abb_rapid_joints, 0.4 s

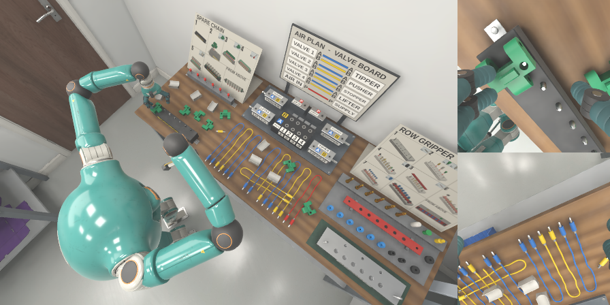R joints 126 39 -56 103 112 -108 8, 372 11 1088, 0 0 -100, 0 100 0, 126, tips 0 -75 146, 12 74 147, -12 74 147. L joints -6 96 42 111 -79 100 9, 361 465 954, -2 -1 -100, 96 -27 -1, 68, tips 0 43 145, 12 -42 147, -12 -42 147. Torso joints 407. Base. Camera 417 -300 1905, 12 34 -93, 88 -47 -6
T_ROB_R: MoveAbsJ [126.1,39.2,-55.6,102.9,112.1,-108.3,8.2], vmax, fine, tool0;
T_ROB_R: g_MoveTo 126.1;
T_ROB_R: Set_thumb [0.0,-74.9,145.6];
T_ROB_R: Set_index [11.5,73.6,146.7];
T_ROB_R: Set_middle [-11.5,73.6,146.7];
T_ROB_L: MoveAbsJ [-5.7,95.9,41.6,111.4,-78.8,99.8,8.9], vmax, fine, tool0;
T_ROB_L: g_MoveTo 68.3;
T_ROB_L: Set_thumb [0.0,43.4,145.3];
T_ROB_L: Set_index [11.5,-42.0,146.9];
T_ROB_L: Set_middle [-11.5,-42.1,146.8];
Set_torso [406.6];
Set_base [0.0,0.0,0.0];

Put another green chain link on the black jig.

T_ROB_L: MoveAbsJ [-1.9,103.4,33.6,108.0,-74.9,93.6,-27.2], vmax, fine, tool0;
T_ROB_L: g_MoveTo 68.9;
T_ROB_L: Set_thumb [0.0,42.9,145.3];
T_ROB_L: Set_index [11.5,-42.4,146.9];
T_ROB_L: Set_middle [-11.5,-42.5,146.8];
